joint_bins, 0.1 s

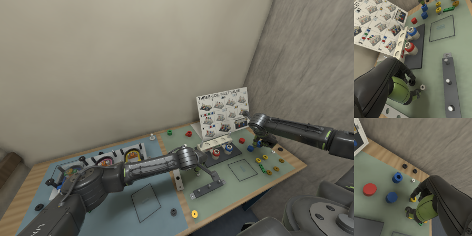R joints 70 90 -89 100 52 -87 118, 329 -616 931, 0 0 -100, -19 -98 0, 13, tips 15 27 124, 15 67 125, 6 44 74, -10 40 66, -22 39 59. L joints 66 -10 -92 86 43 -62 43, 346 -250 903, -1 0 -100, -50 87 1, 14, tips 15 -27 124, 15 -67 125, 6 -44 74, -10 -40 66, -21 -39 60. Torso joints 473. Base. Camera 103 -36 1454, 73 -29 -61, -37 -93 0

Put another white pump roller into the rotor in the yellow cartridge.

125 126 128 106 134 136 124 36 128 128 128 128 128 128 128 128 128 128 128 128 128 128 128 128 128 128 128 128 128 128 36 128 128 128 128 128 128 128 128 128 128 128 128 128 128 128 128 128 128 128
